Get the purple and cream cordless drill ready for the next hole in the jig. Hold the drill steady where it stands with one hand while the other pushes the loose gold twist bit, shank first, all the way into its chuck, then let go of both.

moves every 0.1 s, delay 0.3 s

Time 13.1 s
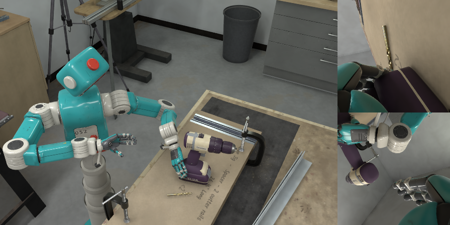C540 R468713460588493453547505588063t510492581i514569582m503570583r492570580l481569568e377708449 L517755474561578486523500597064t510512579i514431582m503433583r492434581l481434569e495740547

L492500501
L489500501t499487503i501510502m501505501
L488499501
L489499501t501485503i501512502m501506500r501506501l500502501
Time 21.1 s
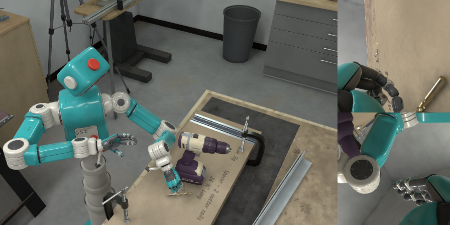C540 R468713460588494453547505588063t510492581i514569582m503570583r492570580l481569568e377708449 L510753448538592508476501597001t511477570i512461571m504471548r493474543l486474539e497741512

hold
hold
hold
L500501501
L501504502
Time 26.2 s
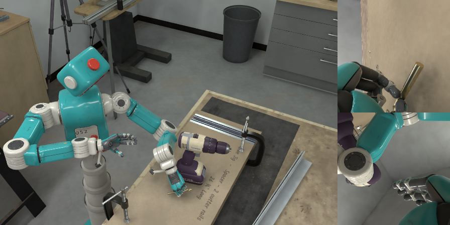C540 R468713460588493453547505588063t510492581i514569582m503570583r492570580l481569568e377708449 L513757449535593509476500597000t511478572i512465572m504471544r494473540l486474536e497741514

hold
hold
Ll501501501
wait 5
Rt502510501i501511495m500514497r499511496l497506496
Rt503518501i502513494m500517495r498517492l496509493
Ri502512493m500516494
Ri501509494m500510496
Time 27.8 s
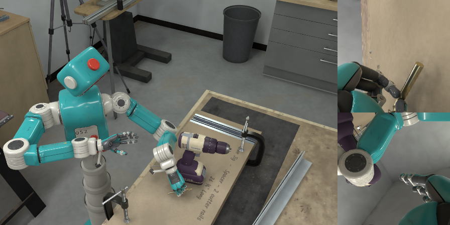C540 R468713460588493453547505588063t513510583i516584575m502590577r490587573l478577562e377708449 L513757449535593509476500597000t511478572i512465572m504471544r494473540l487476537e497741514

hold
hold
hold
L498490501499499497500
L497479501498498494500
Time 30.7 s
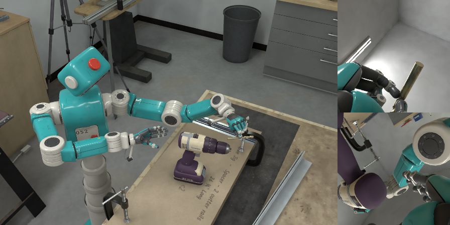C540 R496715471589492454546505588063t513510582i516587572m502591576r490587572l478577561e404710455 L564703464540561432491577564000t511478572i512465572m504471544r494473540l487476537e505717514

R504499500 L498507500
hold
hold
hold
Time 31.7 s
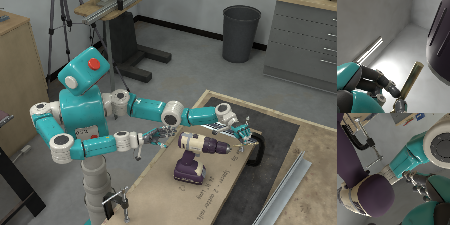C540 R502715471588492453548506588063t514509583i516587572m502591576r490587572l478577561e411711459 L569710463542554428491582556000t511478572i512465572m504471544r494473540l487476537e505716513

R511499499498499499500 L495505502
R510499499t499498500 L495505502500501499500
R507499500498500500500t498498500 L495504502
R504499500t497498500 L494502502
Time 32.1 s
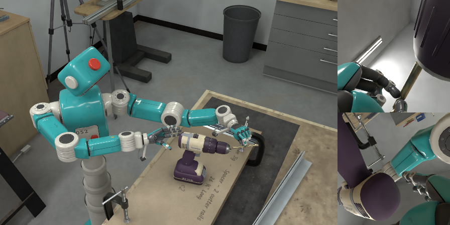C540 R507715471588491454546507588063t517502583i516586573m502591576r490587572l477578560e415713462 L569712463543554428491582556000t511478572i512465572m504471544r494473540l487476537e505718513

R502499500t497498500 L494501502
R500499501t497498500
Rt497499500
hold
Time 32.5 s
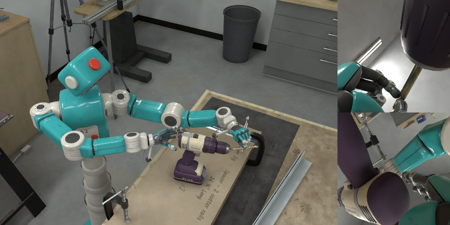C540 R511715470589490455546509588063t516499583i516586573m502591576r490587572l477578560e419714465 L569714463542554427492582556000t511478572i512465572m504471544r494473540l487476537e505719513

Rt498501500
hold
hold
hold
R497498502t500499500
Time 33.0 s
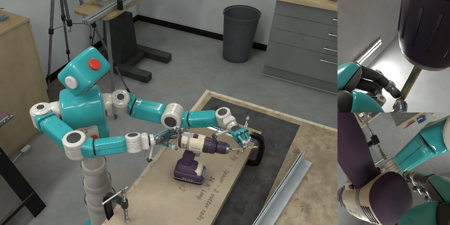C540 R512715470589490455546509588063t511498583i516587572m502591576r490587572l477578560e419715466 L569714463542554427492582556000t511478572i512465572m504471544r494473540l487476537e504719513

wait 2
R497499501t500497499m500498501r500499501l500501499
Rt500498499i499495504m500494504r501494504l502496503
Rt501506501m500494504l502497503
Rt501514502m500494503r501494503
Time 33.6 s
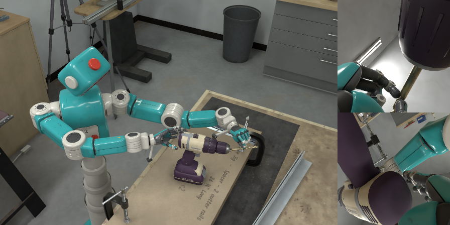C540 R512714470589490455546509588063t511498583i516587572m502591576r490587572l477578560e419714466 L569714463542554427492582556000t511478572i512465572m504471544r494473540l487476537e504719513

Rt503514502i499496503m500494503r501494503l501498501
Rt503513501i499495503m500495502r501494503l501497502
Ri500495503m500496502r501494503
Rt499504500m500497501l501498501
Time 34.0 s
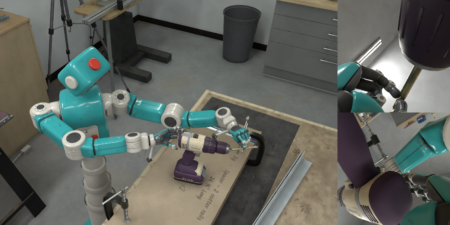C540 R512714470589490455546509588063t511502583i515583575m503585580r491581576l478576562e419714466 L569714463542554427492582556000t511478572i512465572m504471544r494473540l487476537e504719513

Rr500497501l501498501
Rt498501500l501498501
Rt499502500m500498500l501498501
R497499501500500500500t500504500i500497502l500498501
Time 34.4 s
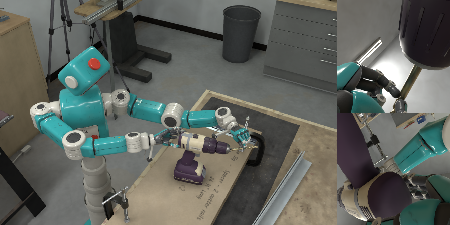C540 R512714470589490455546509588056t514514584i515580577m503580582r492575579l479573564e419715466 L569714463542554427492582556000t511478572i512465572m504471544r494473540l487476537e504719513

Rt501504500m500497501r500498500l500498501
Rt501504499m500495501l500498501
Rm500494501r500497501l501498501
Rt501507498i500495502m500495501r500494502l501498501
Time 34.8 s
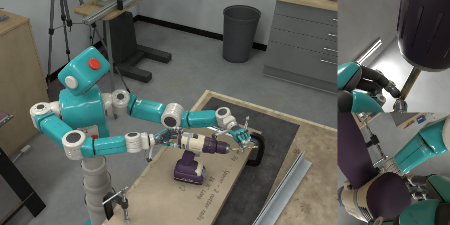C540 R512714470589490455546509588053t512516584i515579578m503579582r491574579l480570566e419715466 L569714463542554427492582556000t511478572i512465572m504471544r494473540l487476537e504719513

Rt502515496i499495503m500494502r501494502l501498501
Rt501515496m500493502r501494502
Rt501515496
Rr502494502
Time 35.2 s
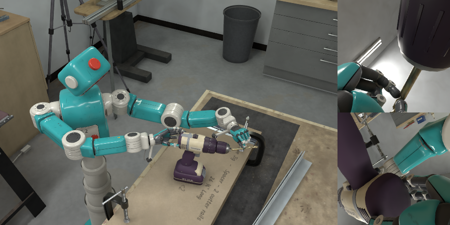C540 R512714470589490455546509588048t513518584i515577579m503577582r491572580l481567567e419714466 L569714463542554427492582556000t511478572i512465572m504471544r494473540l487476537e504719513

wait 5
L496500503
L496500504499500500500
L495500504499501500500
L494499503500502500500
L493499502500502500500
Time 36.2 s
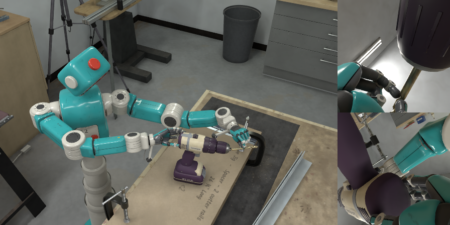C540 R512714470589490455546509589047t513520584i514577579m503577582r492572580l481566568e419714466 L569714463542554427492582556000t511478572i512465572m504471544r494473540l487476537e504720513

L493499501500502500500
L493499501500502500500
L493499501500502500500
L494499502500502500500
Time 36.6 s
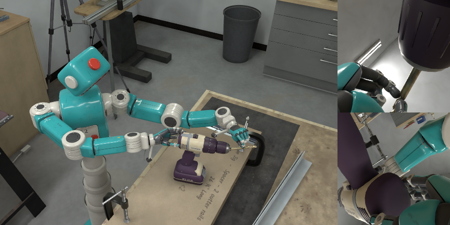C540 R512714470589490455546509589047t513520584i514577579m503577582r492572580l481566568e419714466 L568715464541554426493583556000t511478572i512465572m504471544r494473540l487476537e505720514

L494499502500502501500
L494499502500502500500
L494499501500502500500
L494499501
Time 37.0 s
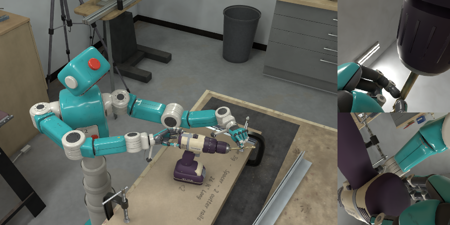C540 R512714470589490455546509589047t513520584i514577579m503577582r492572580l481566568e419714466 L567715464538554425495582556000t511478572i512465572m504471544r494473540l487476537e505720514

hold
hold
hold
hold
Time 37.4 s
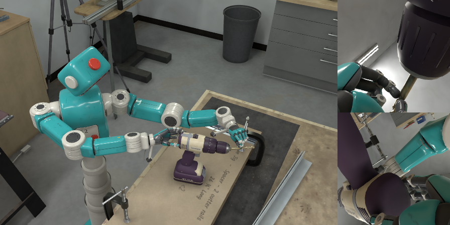C540 R512714470589490455546509589047t513520584i514577579m503577582r492572580l481566568e419714466 L566715464536554424496582557000t511478572i512465572m504471544r494473540l487476537e505720514

L495499502500501500500
L494499502500502500500
L493499501500502499500
L492500500500502498500
L492500500500503498500
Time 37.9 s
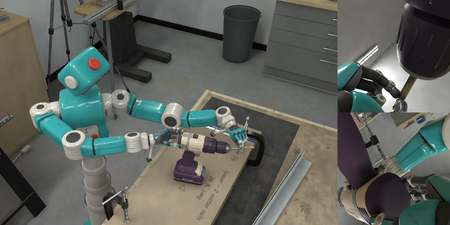C540 R512714470589490455546509589047t513520584i514577579m503577582r492572580l481566568e419714466 L566715464535554424496582556000t511478572i512465572m504471544r494473540l487476537e505720514

L492499500500503498500
L491499500500503498500
L491499500500504498500
L491499501500504499500
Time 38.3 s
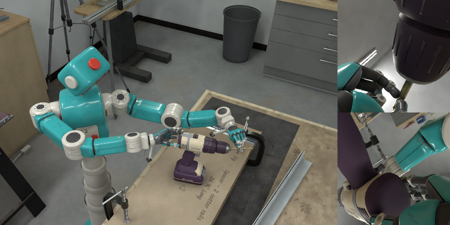C540 R512714470589490455546509589047t513520584i514577579m503577582r492572580l481566568e419714466 L564715463534553422500582557000t511478572i512465572m504471544r494473540l487476537e505720514

L491499501500503499500
L492499501500503500500
L492499501500503500500
L493499502
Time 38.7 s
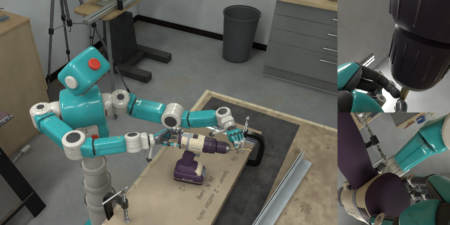C540 R512714470589490455546509589047t513520584i514577579m503577582r492572580l481566568e419714466 L562715462531553421505582557000t511478572i512465572m504471544r494473540l487476537e505720514

L493500502500501500500
hold
L494499502
hold
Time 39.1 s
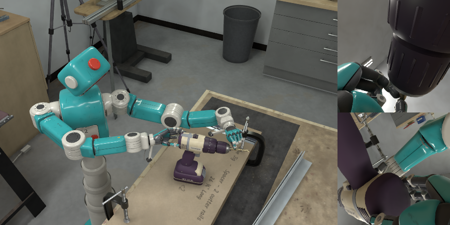C540 R512714470589490455546509589047t513520584i514577579m503577582r492572580l481566568e419714466 L561715462528553420507582557000t511478572i512465572m504471544r494473540l487476537e505720514

hold
hold
L497499501
L498499501
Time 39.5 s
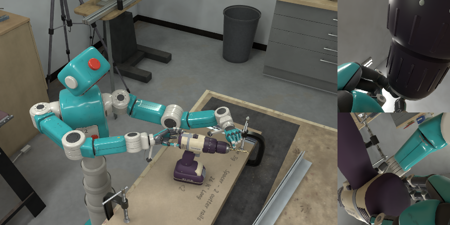C540 R512714470589490455546509589047t513520584i514577579m503577582r492572580l481566568e419714466 L560715462528553420507582557000t511477572i512464573m504471544r494473540l487476537e504722514

hold
hold
hold
Rt499495500i501502499m500506498r499506497l500499501
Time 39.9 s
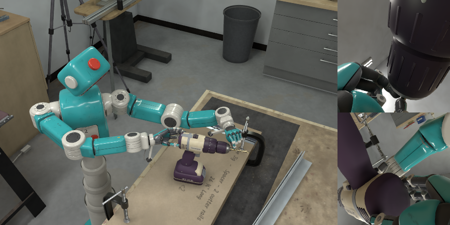C540 R512714470589490455546509588047t514520584i514577579m503577582r492572580l481566568e419714466 L560715462528553420507582556000t512477572i512465572m504471544r494473540l487476537e504721514

Rt499492500l498505498
Rt500492500i502502499m500506498r498506497
Rt500492500i502502499m500506497r499506497
Rt499492499i501502498m500506497r499506497l498504497
Rt499493499l498504497
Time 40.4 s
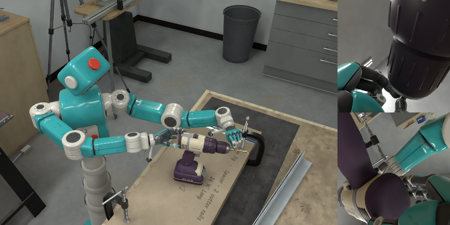C540 R512714470589490455546509588056t513515584i515579578m503582581r491577578l480569567e419714466 L560715462528553420507582557000t512477572i512465572m504471544r494473540l487476537e505720514

Rt498494498i499502498m500504498r500504498l498504497
Ri498503498r500503498
Rr500503498l500502498
Rt500501500
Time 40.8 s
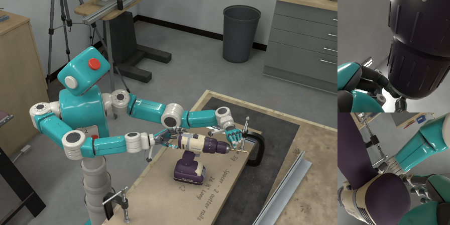C540 R512714470589490455546509588063t512506583i516580577m503588578r490583575l478574563e419714466 L560715462528553420507582557000t512477572i512465572m504471544r494473540l487476537e505720514

Ri501502498m500501499l500501499
Ri501502498
R497499501l500500501 Lt500498499i501502499
R494499502t502499500 Lt500499500i500501500
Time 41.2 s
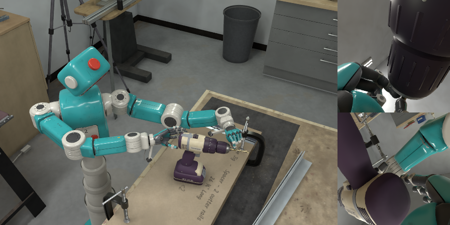C540 R512714470589490455546509588063t511504582i515582576m503590577r490587573l478576561e419714466 L560715462528553420507582557000t512477572i512465572m504471544r494473540l487476537e505720514

R490499503t503499500l500501500 Lt500501500i500499500
R485499504t503499500 Lt500504500i499497500
R480499504t503499500l499501499 Lt500506500i499495500
R477499505 L496499502t499508500i498488500m500500501r500500501l500500501
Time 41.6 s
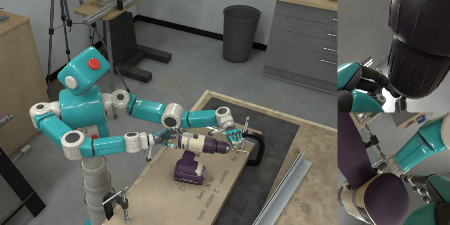C540 R511714470589490455546509588063t512504582i515582576m503591576r490587573l478577562e419714466 L561715462528553420507582557000t512477572i513465572m504471544r494473540l487476537e505720514

R476498506l499502498 L496497503m500501502
R477499506l500501499 L496493507i499493500m500500504r500500501
R477499506t501499500 L496487512r500500501l500499500
R478499506 L494480517m500499503r500500501
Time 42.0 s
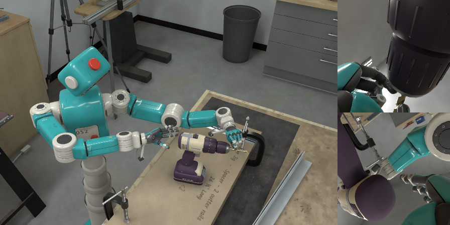C540 R503715471589490455546509588063t516503582i515582576m503591576r490587573l477577561e413712460 L561715462528553420507582557011t511484572i511456572m504471545r494473541l487476538e505720514

R479499505t501499500i501502498 L491475520r500500501
R482499504t501498500 L487472521r500500501l500500501
R485499504 L484471519r500500501
R488499503t501497500 L484475516
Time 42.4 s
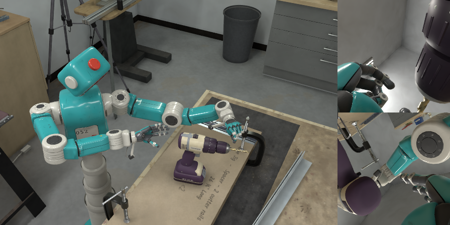C540 R494714473589490455546509588063t517502582i515583575m503591576r490587573l477578560e406709456 L560709467528553420507582557015t511486572i511452572m504471549r494473542l487475538e505720516

R491499503t500497499 L485479513r500500501l500499500
Rt499497500 L488484509l500499500
Rt498497500 L490489506
R498500501t499497500 L494494504i500500501l500500501
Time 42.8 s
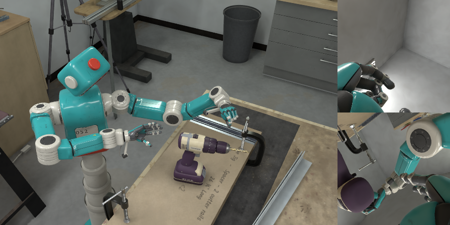C540 R489714474589490455546509588063t518499582i516583575m503591576r490587573l477578560e401708454 L555698474528553420507582557015t511486572i511452572m504471549r494473543l486475539e506722521

Rt497498499
Rt497499500
Rt498499500i500502498
Rt500499500
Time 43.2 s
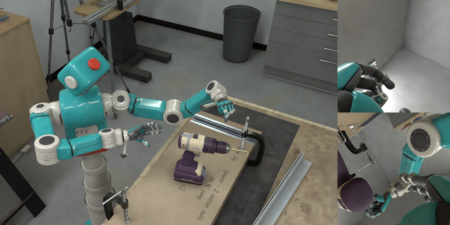C540 R488714474589490455546509588063t516496582i516583575m503591576r490587573l477578560e400708454 L552694476528553420507582557015t511486572i511452573m504471549r494473543l486474539e506722522

Rt499500500
R499499501 L496500501
hold
R499500501
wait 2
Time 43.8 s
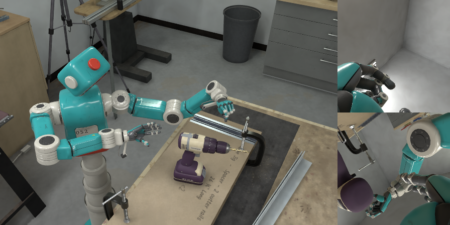C540 R488714474589490455546509588063t513495582i516583575m503591576r490587573l477578560e400708454 L552694476528553420507582557015t511486572i511452573m504471549r494473543l486474540e506722522

hold
hold
Ri500502498
hold
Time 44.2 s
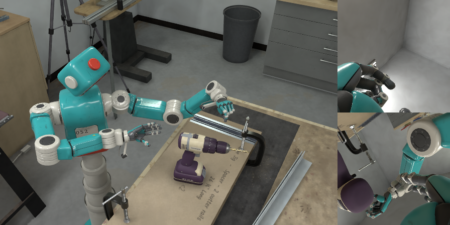C540 R489715474589490455546509588063t513495582i516583575m503591576r490587573l477578560e401708454 L552694476528553420507582557015t511486572i511452573m504471549r494473543l486474540e506722522

hold
hold
hold
hold
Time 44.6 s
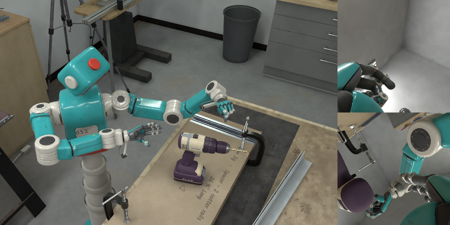C540 R489715474589490455546509588063t512495582i516583575m503591576r490587573l477578560e401708454 L552694476528553420507582557015t511486572i511452573m504471549r494473543l486474540e506722522

hold
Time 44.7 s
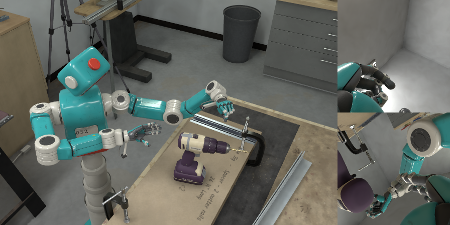C540 R489715474589490455546509588063t512495582i516583575m503591576r490587573l477578560e401708454 L552694476528553420507582557015t511486572i511452573m504471549r494473543l486474540e506722522

hold
hold
hold
Ri500502498
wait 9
Ri500502498
done
